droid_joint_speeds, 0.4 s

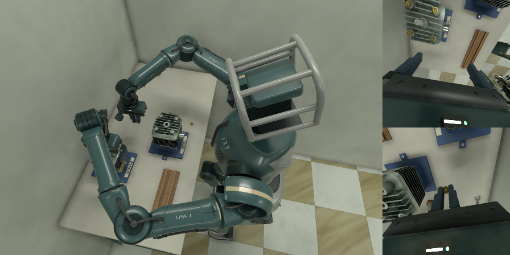R joints 105 24 -106 82 -76 82 -37, 519 -103 154, 1 -1 -100, 100 4 1, 12. L joints 106 28 -85 79 -78 104 -37, 510 132 277, 0 0 -100, -100 1 0, 110. Torso joints 353. Base. Camera 164 432 1016, 10 -53 -84, -98 -20 1

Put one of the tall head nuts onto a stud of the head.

[0.11, 0.21, 0.26, 0.38, 0.03, 0.24, -1.49, 0.93, 0.00, 0.00, 0.00, 0.00, 0.00, 0.00, 0.00, 0.00, 0.000, 0.000, 0.000, 0.000]
